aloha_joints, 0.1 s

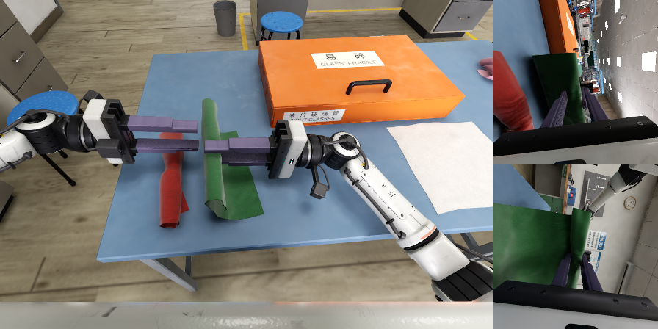R joints 23 22 -34 93 -59 61 -172, 410 67 116, -9 99 9, 0 -9 100, 25. L joints 47 63 -66 98 -21 51 -9, 447 107 121, 8 -99 -13, 0 -13 99, 43. Torso joints 301. Base. Head 0 55. Camera 142 0 459, 57 0 -82, 0 -100 0
[0.828, 1.096, -1.156, 1.716, -0.363, 0.888, -0.164, 0.34, 0.393, 0.378, -0.601, 1.616, -1.026, 1.071, -3.011, 0.19, 0.301, 0.000, 0.000, 0.000, -0.001, 0.959]

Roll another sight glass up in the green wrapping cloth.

[0.834, 1.073, -1.164, 1.727, -0.382, 0.855, -0.149, 0.34, 0.393, 0.377, -0.601, 1.616, -1.026, 1.071, -3.012, 0.13, 0.301, 0.000, 0.000, 0.000, 0.000, 0.959]
